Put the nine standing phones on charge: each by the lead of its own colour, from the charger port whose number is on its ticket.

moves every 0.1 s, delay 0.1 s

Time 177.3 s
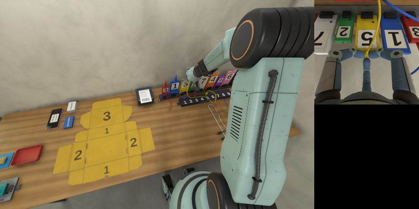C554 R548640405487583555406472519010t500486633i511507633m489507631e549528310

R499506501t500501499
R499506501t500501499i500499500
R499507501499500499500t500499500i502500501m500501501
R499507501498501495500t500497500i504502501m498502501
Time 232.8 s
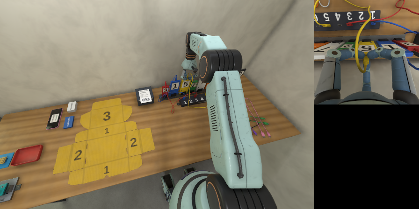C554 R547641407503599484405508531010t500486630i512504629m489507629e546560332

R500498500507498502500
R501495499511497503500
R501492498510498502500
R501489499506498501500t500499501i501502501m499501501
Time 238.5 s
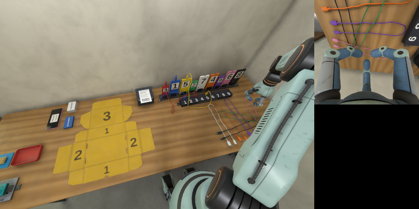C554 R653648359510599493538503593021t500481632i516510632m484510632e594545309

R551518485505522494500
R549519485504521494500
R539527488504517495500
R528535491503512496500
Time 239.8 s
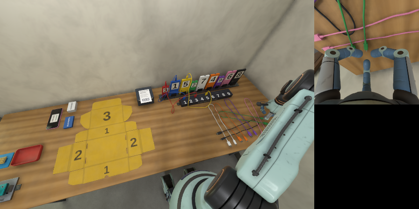C554 R677670352517598496568491573021t500481632i516510632m484510632e609563308

R498517499500495500500
R498519499500495500500
R498515499500497500500
R499513499
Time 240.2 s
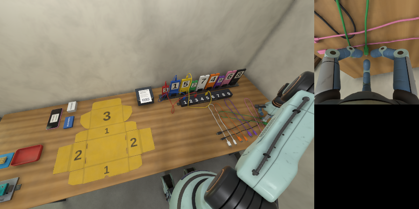C554 R676677351517598497563491577021t500481632i516510632m484510632e610566309

R500510500t500505500i496498500m504497500
R501506500
R501505500i496498500
R502504500t500501500i498499499m500500501
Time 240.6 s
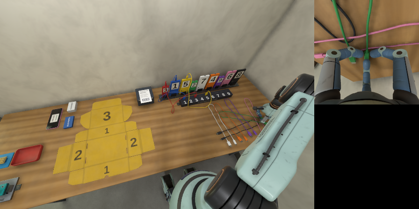C554 R677679351517598497563491577013t500485632i513508633m488507630e611568310

R503504500t500503499i496497497m502499500
Rt500504498i495497496m502499499
Ri495497497m502499500
hold
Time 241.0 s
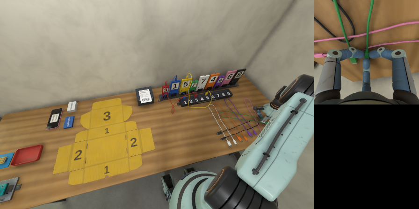C554 R677679351517599497563491577010t500486632i512509632m490505629e611568309

hold
hold
Ri496495497m500500501
hold
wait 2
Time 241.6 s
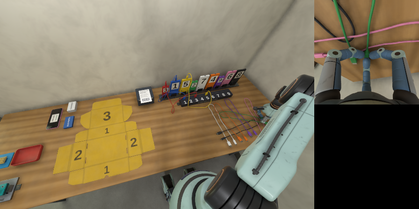C554 R677679351517599497563491577009t500486631i511509632m492505628e611569309

hold
hold
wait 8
R501502500
R501495500
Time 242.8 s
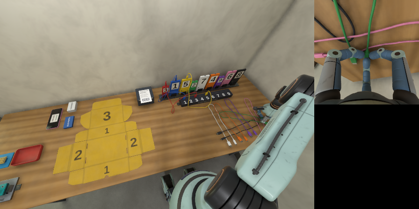C554 R677679351517599497563491577009t500486631i511509632m492504629e611568309

R501487500
R500477500
R499469500500499500500
R498459501
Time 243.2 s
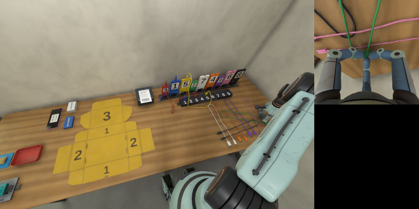C554 R677671351517598497563491578009t500485632i510509632m491505629e609562308

R495451503500497501500
R481455509502489503500
R467466515504482504500
R457477520505478505500
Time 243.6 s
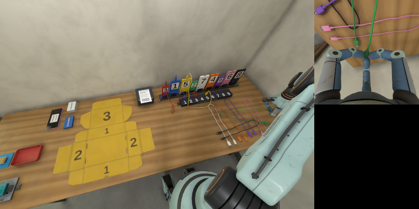C554 R671654354515599501554491584009t500485632i510509632m491505629e602549305

R451486523507475505500
R451490522507473504500
R450490523508473502500
R450490523508474501500
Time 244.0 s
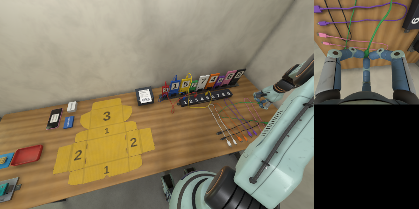C554 R650647364506599515520484597009t500485632i510509631m491505629e591538305

R449490523508474500500
R449490523509474499500
R450490523509474498500
R450490523509474496500
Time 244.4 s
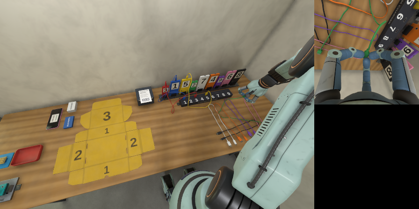C554 R625642375499595530476471593009t500485632i510509631m491505629e581531304

R451490522509475495500
R450490523510475495500
R450490523510476494500
R450490522510476493500
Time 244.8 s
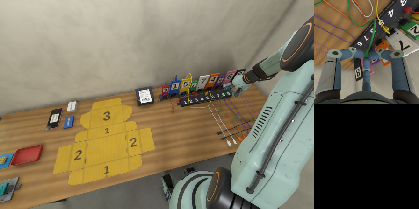C554 R603638386494591542442463573009t500485632i510509631m491505629e571527303

R450490522510476492500
R451490523510476491500
R450491523510476490500
R451494524510478490500
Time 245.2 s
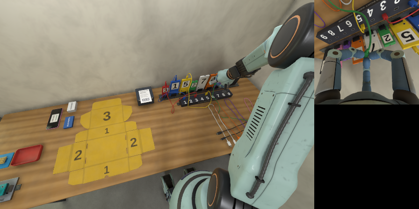C554 R584634394490586550419463546009t500485632i510509631m491505629e562524303

R455499524509480491500
R467513523506486494500
R480526522504493497500
R490530518502497499500
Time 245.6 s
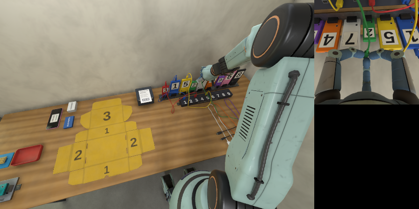C554 R567637405486581556407470520009t500485632i510509631m491505629e558529310

R495526514
R498515507
R500505502
R501500500
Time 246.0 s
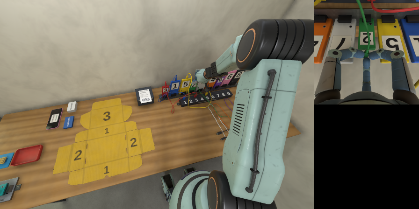C554 R564646409486581557406470518009t500485632i510509631m491505629e558534315

hold
Rt500505497m501500499
R499501500496499500500i497494497m502499499
R499503500492499500500t500506497
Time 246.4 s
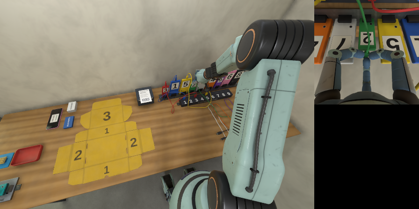C554 R564646410485583554406471519008t500486632i510509632m492504629e558535315

R500504500489499499500
R500504500489500497500
R500504500491501496500t500504498i498495498m498501502
R500505500493501496500t500503498i499495498
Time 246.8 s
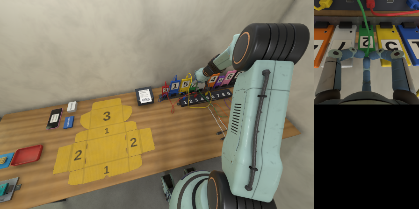C554 R564648409488590543405477522007t500486633i510509632m493504629e557537318

R501505500i500496499m497502502
R500505500t500502499i500497499m498501501
R500505500t500501500i500499500m500500501
R500506499500500499500t500499500i500501499m500500501
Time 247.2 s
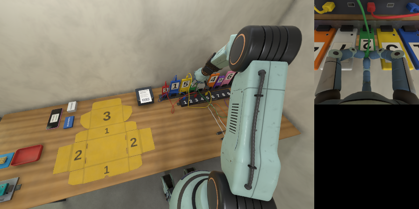C554 R565649410490591540405480523008t500486633i511509632m492505628e557538319

R500506499500501496500t500496500i502502500m498501501
R500506499501502493500m497502501
R499505499504503490500i503501500
R499504500506503488500i501500500m496502504
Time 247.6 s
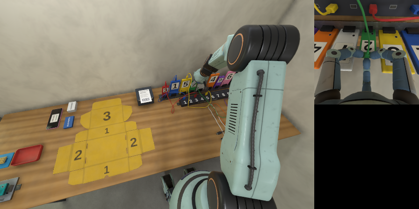C554 R565650409500590543404488526013t500482633i512511632m492505626e554537318

R498504500507502490500
R500504501508501493500m496502506
R500504501508500495500m495503506
R499504501509499500500m495504507
